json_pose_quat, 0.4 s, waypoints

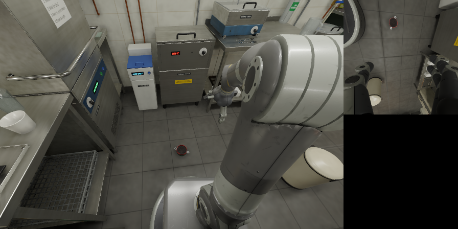R 544 -120 789, 27 -8 -96, 96 10 26, 144, tips 0 -85 176, 30 83 178, 0 83 178, -30 124 157. Base. Camera 17 156 1358, 64 -1 -77, -1 -100 0
{"arm": {"position": [0.544, -0.120, 0.789], "rotation": [0.127, 0.668, 0.730, 0.062], "gripper": 0.144, "thumb": [0.000, -0.085, 0.176], "index": [0.030, 0.083, 0.178], "middle": [0.000, 0.083, 0.178], "ring": [-0.030, 0.124, 0.157]}, "base": [0.000, 0.000, 0.000]}

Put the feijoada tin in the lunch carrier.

{"arm": {"position": [0.544, -0.120, 0.727], "gripper": 0.145}}
